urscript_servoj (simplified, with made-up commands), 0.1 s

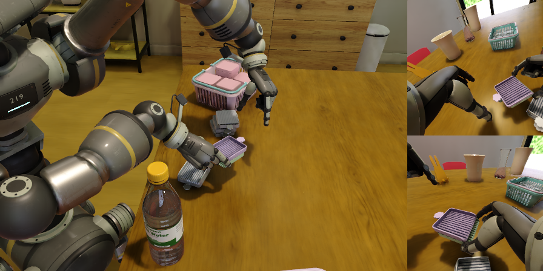R joints 106 -5 -95 98 -148 74 -45, 555 276 92, 8 62 -78, 99 -13 0, 41, tips 13 3 104, 13 75 105, 5 38 52, -9 36 47, -18 35 42. L joints 158 4 128 105 84 70 81, 575 398 164, -6 -32 -95, -99 15 2, 52, tips 13 5 105, 13 -83 106, 5 -37 62, -8 -34 55, -18 -33 48. Torso joints 176. Camera 899 -215 626, -49 62 -61, 79 62 0
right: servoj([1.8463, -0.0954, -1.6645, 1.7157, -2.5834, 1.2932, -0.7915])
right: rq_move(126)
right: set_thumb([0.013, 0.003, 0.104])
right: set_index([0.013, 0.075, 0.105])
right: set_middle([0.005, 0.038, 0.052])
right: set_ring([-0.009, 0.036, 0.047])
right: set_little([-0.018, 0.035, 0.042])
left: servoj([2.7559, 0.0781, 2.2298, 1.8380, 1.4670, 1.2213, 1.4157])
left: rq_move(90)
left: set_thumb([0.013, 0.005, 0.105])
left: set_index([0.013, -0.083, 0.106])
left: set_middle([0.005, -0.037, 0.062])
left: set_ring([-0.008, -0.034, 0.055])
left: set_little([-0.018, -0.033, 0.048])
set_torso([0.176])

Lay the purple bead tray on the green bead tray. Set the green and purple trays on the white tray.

right: servoj([1.8476, -0.0680, -1.6702, 1.7600, -2.5946, 1.2759, -0.7977])
right: rq_move(175)
right: set_thumb([0.013, 0.016, 0.104])
right: set_index([0.013, 0.062, 0.105])
right: set_middle([0.005, 0.037, 0.053])
left: servoj([2.7556, 0.0885, 2.2190, 1.8159, 1.4562, 1.2307, 1.4269])
left: rq_move(91)
left: set_little([-0.018, -0.033, 0.050])
